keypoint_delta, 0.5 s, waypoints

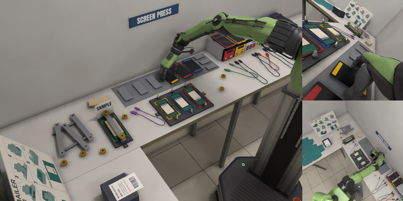R 95 1110 1334, 0 100 -2, -78 -1 -63, 70, tips 15 5 124, 24 89 125, 6 89 125, -10 40 66. Base. Camera 1128, 0 70 71, 100 1 0

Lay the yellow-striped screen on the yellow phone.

R500500500488499490512499510t500509500i500494500m500493500r500500498 B500500500
